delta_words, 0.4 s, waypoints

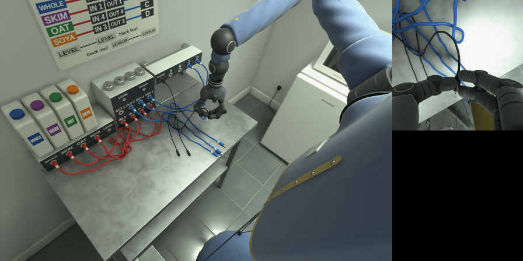R 135 763 715, -1 100 -7, 99 2 10, 2, tips 0 -13 159, 15 10 161, -15 12 160. Base. Camera 898, 8 77 63, 100 -10 0

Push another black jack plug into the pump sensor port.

R right 66 down 36 away 14 tipaway 1 ccw 34 close 2t500514490i500487492m500488493 B500500500
